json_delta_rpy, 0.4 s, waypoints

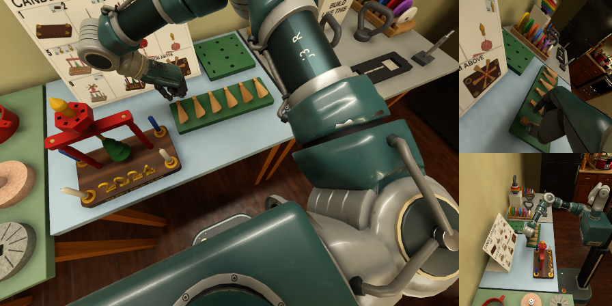R 540 -30 888, -2 0 -100, -2 -100 0, 11, tips 15 28 124, 15 66 125, 7 43 74, -10 40 66, -22 39 60. Base. Camera 110 -25 1325, 38 -17 -91, -40 -92 0

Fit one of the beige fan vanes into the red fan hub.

{"arm": {"position": {"x": -0.8, "y": 2.1, "z": -16.4}, "rotation": {"roll": 0.1, "pitch": -0.1, "yaw": -0.2}, "thumb": {"thumb_x": 0.0, "thumb_y": 1.0, "thumb_z": 0.0}, "index": {"index_x": -0.2, "index_y": -1.6, "index_z": 0.0}, "middle": {"middle_x": -0.1, "middle_y": 0.1, "middle_z": 0.2}, "ring": {"ring_x": 0.0, "ring_y": 0.0, "ring_z": 0.1}, "little": {"little_x": 0.2, "little_y": 0.0, "little_z": 0.1}}, "base": {"forward": -0.1, "left": 0.0, "turn_left": 0.0}}
